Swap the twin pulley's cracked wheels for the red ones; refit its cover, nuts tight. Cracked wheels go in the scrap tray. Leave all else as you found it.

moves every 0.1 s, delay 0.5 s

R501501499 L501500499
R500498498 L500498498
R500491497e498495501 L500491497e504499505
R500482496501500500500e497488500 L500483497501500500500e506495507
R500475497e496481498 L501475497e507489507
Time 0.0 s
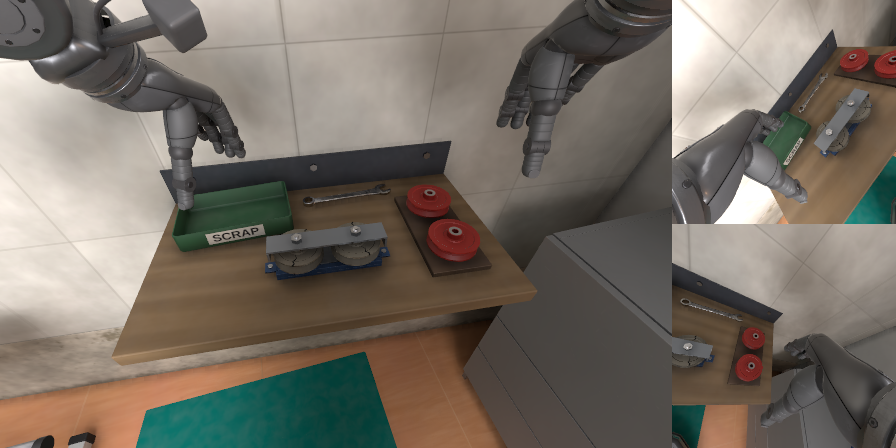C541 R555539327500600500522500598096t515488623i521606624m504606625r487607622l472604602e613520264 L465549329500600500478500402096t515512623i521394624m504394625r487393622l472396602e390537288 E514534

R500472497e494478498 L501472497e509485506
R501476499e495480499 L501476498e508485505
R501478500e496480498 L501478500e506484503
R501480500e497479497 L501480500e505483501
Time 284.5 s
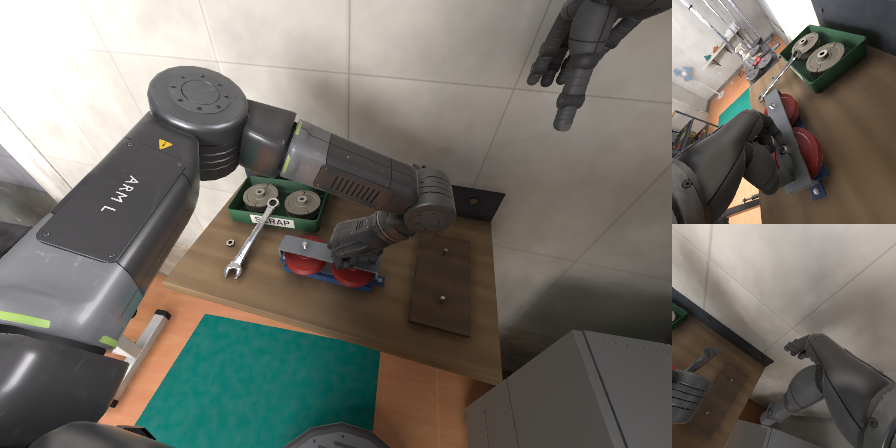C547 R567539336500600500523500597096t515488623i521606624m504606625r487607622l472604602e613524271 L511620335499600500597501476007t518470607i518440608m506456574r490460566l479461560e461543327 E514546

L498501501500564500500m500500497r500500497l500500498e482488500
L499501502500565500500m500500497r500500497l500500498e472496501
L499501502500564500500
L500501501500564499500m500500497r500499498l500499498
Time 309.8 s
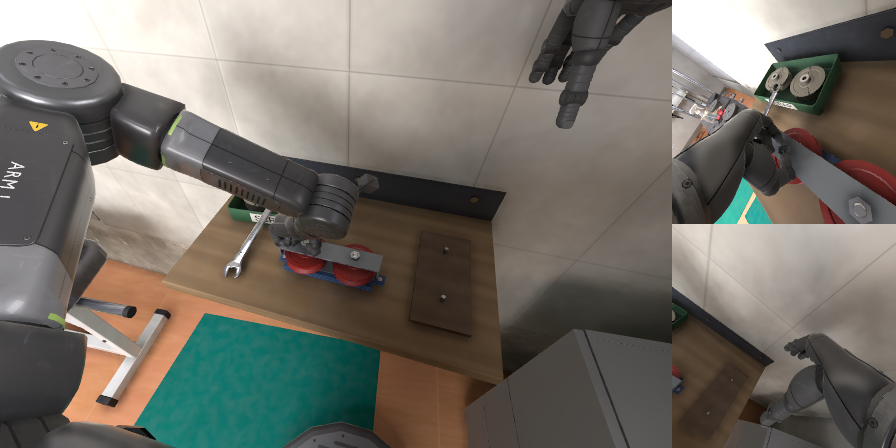C547 R567538335500600500523500597096t515488623i521606624m504606625r487607622l472604602e613524271 L486619343500600500560500420005t518468606i518440608m506456568r490460560l479460555e427536324 E514546

L500501499500547499500e501478495
L499501499500535499500
L499500499500525499500t500496498r500499499
L498500500499519500500
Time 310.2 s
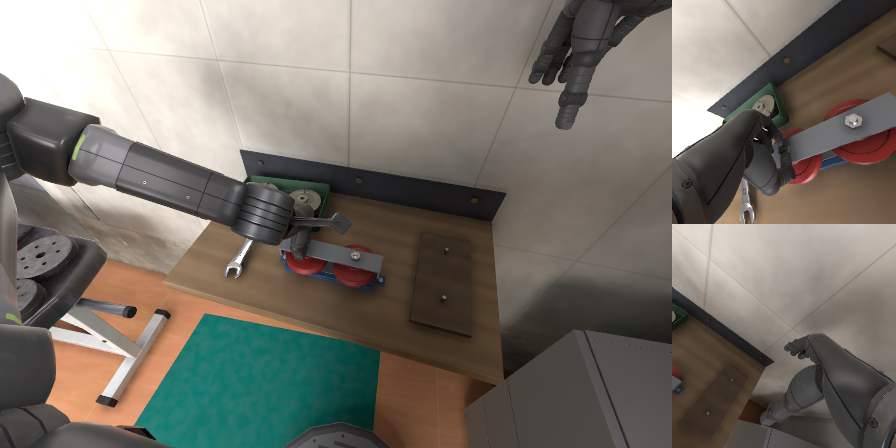C547 R567538336500600500523500597096t515488623i521606624m504606625r487607622l472604602e614524271 L486619343500600499477499403005t518467606i518440608m506456565r491459558l479459552e405537315 E514546

L497500501499517500500e522480507
L497500502500517501500e513495507
L499501501500518500500
L499501500499521500500e495529507
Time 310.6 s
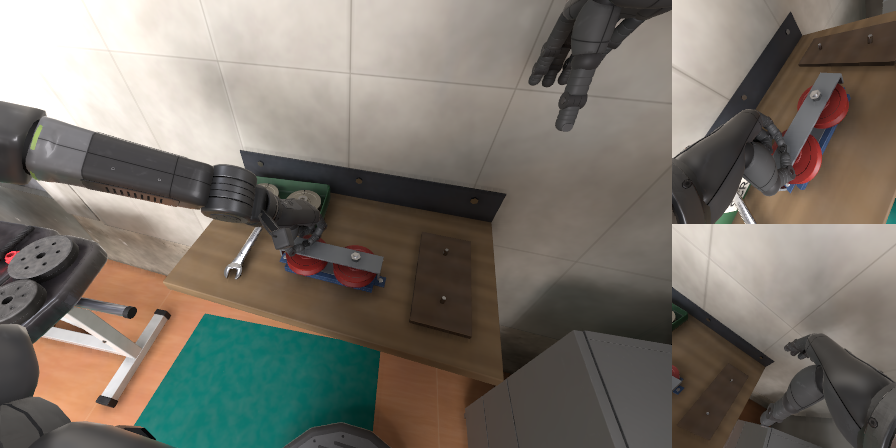C547 R567539336500600500523500597096t515488623i521606624m504606625r487607622l472604602e614525271 L487619344500600500423500436005t518467606i518440608m506455563r490459557l478458551e399532309 E514546

L499501499499527500500e495538508
L499500499499532500500
L499500499500536500500
L499501499500542500500
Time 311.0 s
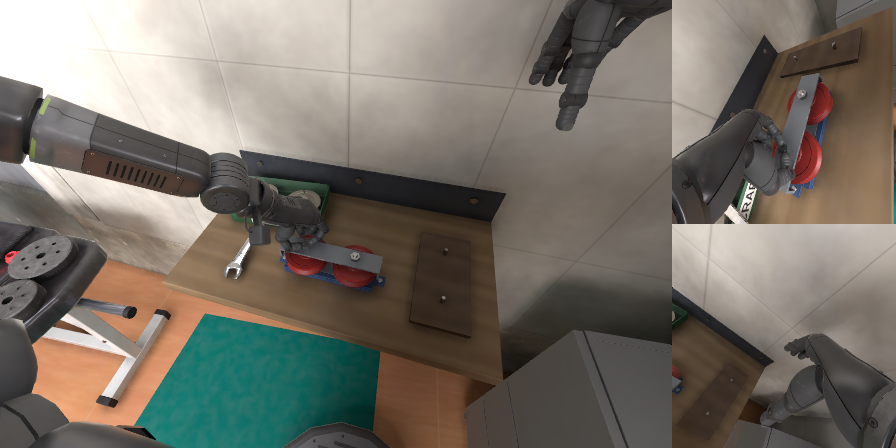C547 R567539336500600500523500597096t515488623i521606624m504606625r487607622l472604602e614524271 L486619344500600500410500457005t518467606i518440608m506455563r490458556l478458551e402527310 E514546

L500501499500551500500e537514526
L500501499500559500500
L500501499500563500500e558507531
L499501498500565500500
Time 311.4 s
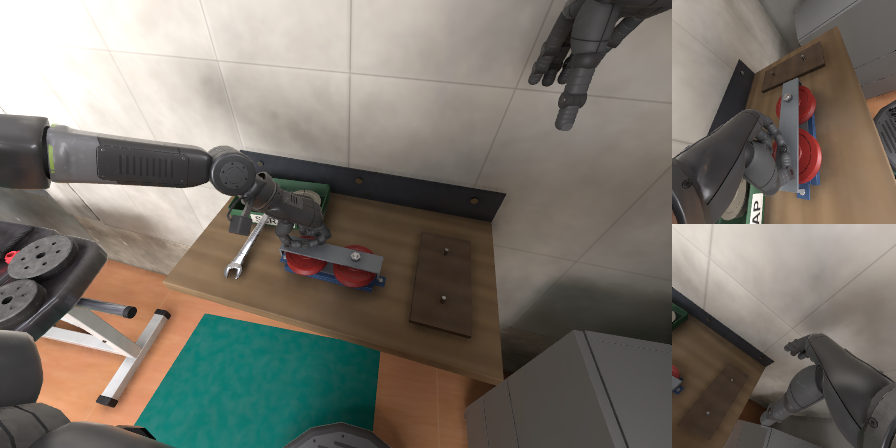C547 R567539336500600500523500597096t515488623i521606624m504606625r487607622l472604602e614524271 L487619344500600500400500490005t517467606i518440608m506455563r490458556l478458551e397542310 E514546

L499501497500565500500e564501524
L498501497500565500500e563497519
L498501497500564500500
L497501498500564500500e552492509
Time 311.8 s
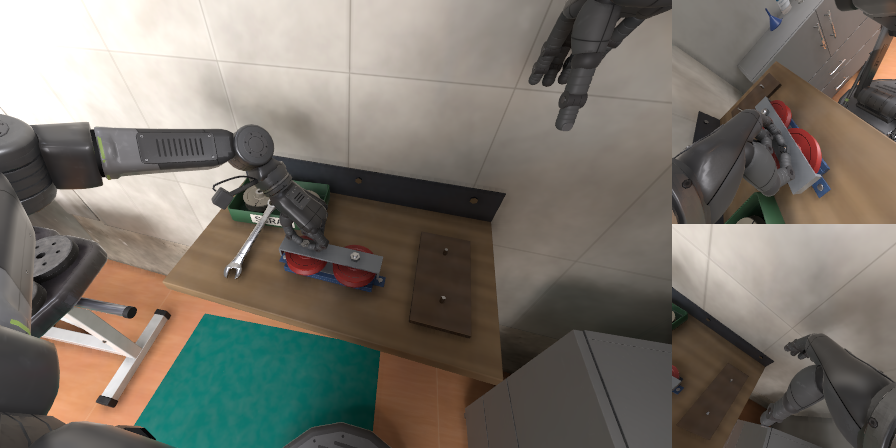C547 R567539336500600500523500597096t515488623i521606624m504606625r487607622l472604602e614524271 L487619344499600500415499553005t517467606i518440608m506455563r490458556l478458551e405550317 E514546

L497501498500564500500
L497500498500551501500
L497500499500528501500
hold
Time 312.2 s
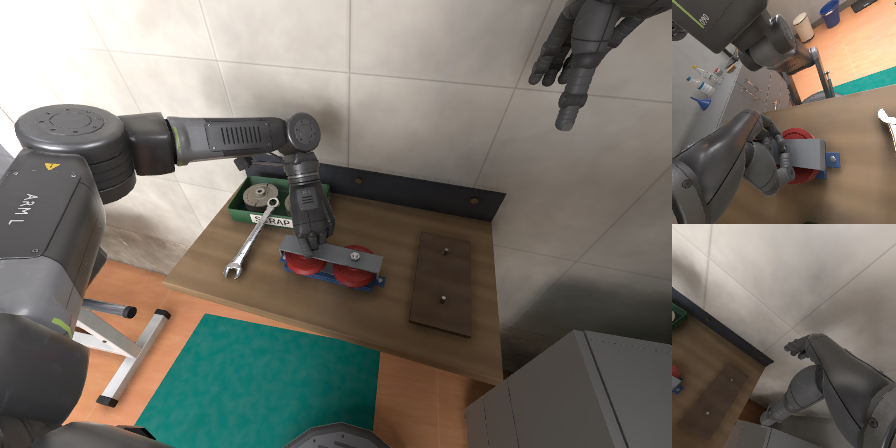C547 R567539335500600500523500597096t515488623i521606624m504606625r487607622l472604602e614524271 L488619343500600500486500599005t517467606i518440608m506455563r490458556l478458551e425552325 E514546

hold
hold
Lt501497499i501505497
L498500499500498499500t500499500i500502499
